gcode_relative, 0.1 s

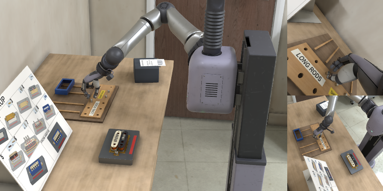R 520 -167 898, 0 0 -100, 100 -1 0, 14, tips 12 26 105, 20 53 106, 5 53 105, -9 34 55. Base. Camera 120 1548 1809, 9 -88 -46, -99 -11 1

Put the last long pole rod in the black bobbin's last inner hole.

G91 G1 X-0.1 Y-0.2 Z-3.3 A0.0 B0.0 C0.0 S14.2
